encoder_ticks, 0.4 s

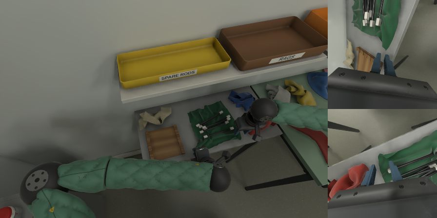R joints 81 53 -77 124 88 -97 -103, 632 -200 43, 0 0 -100, 13 99 0, 38. L joints 96 36 -100 140 50 -92 19, 586 44 44, 62 1 -78, -78 -5 -62, 11. Torso joints 454. Base. Camera 417 211 748, 52 -9 -85, -21 -98 -3
2967,2652,1167,3459,3049,943,881,38,3137,2461,905,3641,2614,996,2260,11,454,0,0,2048

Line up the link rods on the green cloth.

2973,2636,1173,3440,3053,932,1018,36,3153,2491,965,3594,2796,1037,2199,11,453,0,0,2048
